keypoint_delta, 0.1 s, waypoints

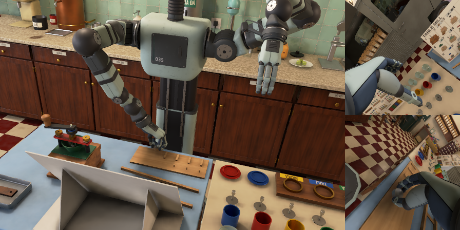R -24 740 1001, 0 100 1, 97 0 -25, 19, tips 13 24 104, 20 56 105, 5 56 105, -8 34 52. L 262 331 761, 0 100 0, 25 0 97, 81, tips 13 10 103, 18 -89 104, 3 -89 105, -11 -90 102. Base. Camera 776, 3 51 86, 100 -6 0

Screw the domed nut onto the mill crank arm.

R480460490514500493486500507t502515495i499492498m500494498r500500498 L500500500500500500500500500 B499499500
